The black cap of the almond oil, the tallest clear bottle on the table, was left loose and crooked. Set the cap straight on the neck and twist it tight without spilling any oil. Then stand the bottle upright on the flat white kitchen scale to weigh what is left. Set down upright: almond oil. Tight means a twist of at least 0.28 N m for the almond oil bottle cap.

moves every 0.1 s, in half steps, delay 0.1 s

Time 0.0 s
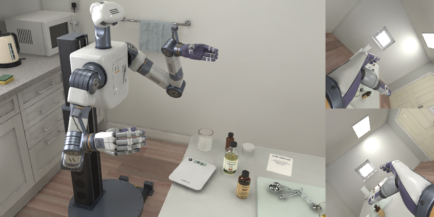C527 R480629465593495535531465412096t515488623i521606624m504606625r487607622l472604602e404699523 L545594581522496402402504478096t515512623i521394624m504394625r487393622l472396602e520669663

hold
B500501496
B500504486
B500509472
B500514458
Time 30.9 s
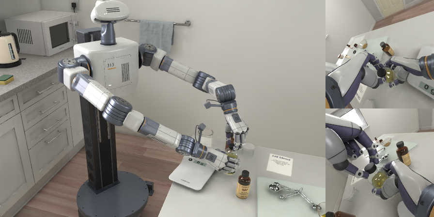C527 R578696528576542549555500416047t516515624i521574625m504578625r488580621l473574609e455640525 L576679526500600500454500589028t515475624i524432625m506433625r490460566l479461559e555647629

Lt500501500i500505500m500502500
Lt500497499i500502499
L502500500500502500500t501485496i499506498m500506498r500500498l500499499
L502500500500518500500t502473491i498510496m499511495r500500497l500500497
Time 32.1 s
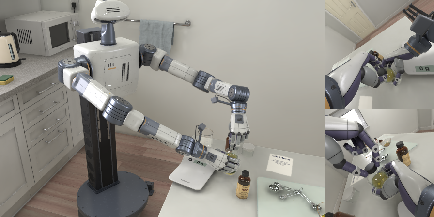C527 R578696527576543549554500416046t516514624i521574625m505578625r488580621l473574609e456640526 L576679526500600500511500599020t523471624i523435625m505437624r491460559l479461553e554645626

hold
Lt490474490r499499498l500499499
hold
hold
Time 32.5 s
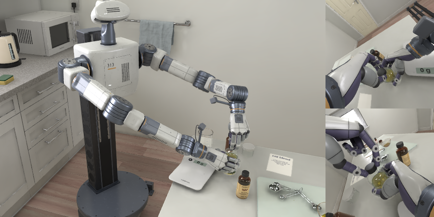C527 R578696527576543548554499416046t516515624i521574625m504578625r488580621l473574609e456640526 L576679526500600500501500600021t520471624i523435625m506436625r490458556l479459551e555645627

L500502500500512500500t491474490m500512495r500498499l500499499
L502502500500524500500
L502502500500532500500
L500502498500534500500
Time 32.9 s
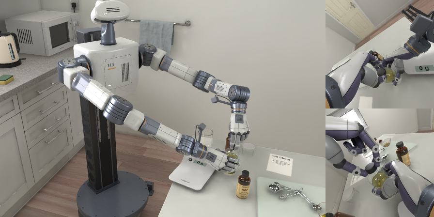C527 R578696527576543548554499416046t516515624i521574625m504578625r488580621l473574609e456640526 L576679526500600500511500599021t520471624i523434625m505436625r490457556l478458551e554645626

L500502498500532500500t490474490
L498502500500530500500
R500502500 L500502500500520500500
Rt500546484i500478494 Lt488474490i499517495
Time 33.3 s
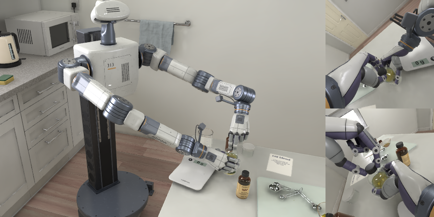C527 R578696527577543548553499415046t516515624i521574625m504578625r488579621l473574609e456639526 L576679526500600499530500595021t520471624i523434625m505437624r490457556l478458551e553644621

hold
hold
Lt494487496i499509498m501505498
Lt501500500i499500500m500501500
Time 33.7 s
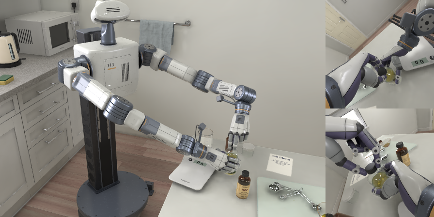C527 R578696527577543548553499415046t516515624i522573625m505578625r488580621l473574609e456639526 L576679526500600499531501595021t519471624i524433626m505437624r490457556l478458551e553643621

L500502502502504500500t500502500i499498500m500498500
Lt499504500i499496500m500495500
Lt497510500i500490499m500488500r500501502l500501501
L500502498t496519500i500480499m501477500r500504504l501502505
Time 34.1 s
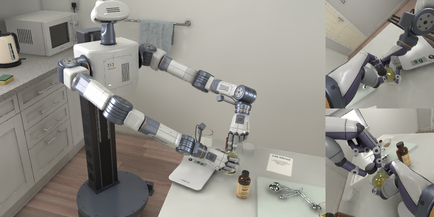C527 R578696527576543548554499416046t516515624i522573625m505578625r488580621l473574609e456640526 L576679526501600500533500595028t520474624i523430626m505434624r490457556l478458551e553643620

Lt496515500i500486499m501480500r500501505l500502504
Li500494500m501490500r500501503l501502504
Lr500499505l500501504
Ll501501504
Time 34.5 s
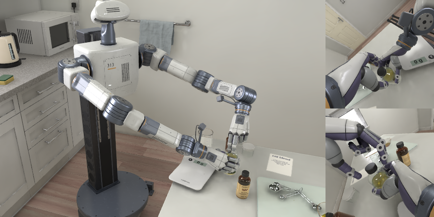C527 R578696527576543549554499416046t516515624i522573625m505578625r488580621l473574609e456640526 L576679526501600500533500594061t516491624i523415625m506414625r490459561l479461556e553643620

Lt499500500m500501500l500499503
Lr500500502l500500502
L500496500l500500501
L500490500r500501501
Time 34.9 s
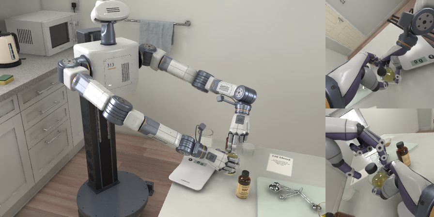C527 R578696527576543549554499416046t516515624i522573625m505578625r488580621l473574609e456640526 L576679526501600500533500594061t515491624i523416625m506415625r490459565l478461559e553643620

L500476500r500501501
L500462502
L504448510496496501500
L508436521490488500500
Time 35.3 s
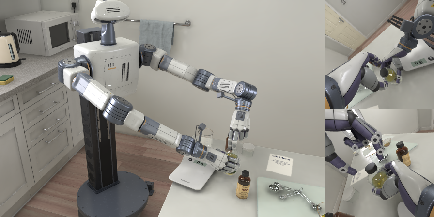C527 R578696527576543549554500416046t516515624i522573625m505578625r488580621l473574609e456640526 L576672527501600499532501595060t515491624i523416625m506415625r490460566l478461559e554641621

R500496500 L512440532486480498500
R500486502 L514454544480476499500
R500468500e496476487 L515470550478472500500e521520596
R500448498e493460481 L515476554478472500500
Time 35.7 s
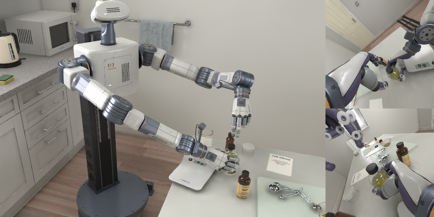C527 R578695527576543549554500416046t514515624i522573625m505578625r488580622l473574609e456639525 L579663533502599489520511598060t515491624i523416625m506415625r490460566l478461559e557642631

R483440495t503545484i498479494l502499499e489438471 L513474555478470500500
R455446487e474426458 L511474555475470498500
R432462481e452438445 L513474553475470498500
R419482475e440458443 L513476553477472498500
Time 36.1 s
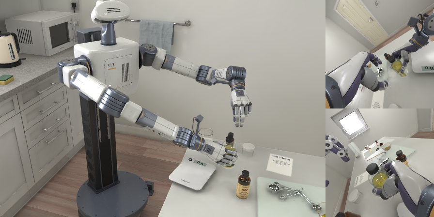C527 R573685526576543549554499416046t514515624i521573625m504578625r488580622l473574609e453628520 L582658543507596474499527596060t515491624i523416625m506415625r490460566l478461559e560645650

R415494476502500500500e434474446 L513476551478472500500
R412498474502502500500e428482449 L513476553477472498500
R413498476t504545485l500498500 L513474553475470498500
R412496474 L513474553475470498500
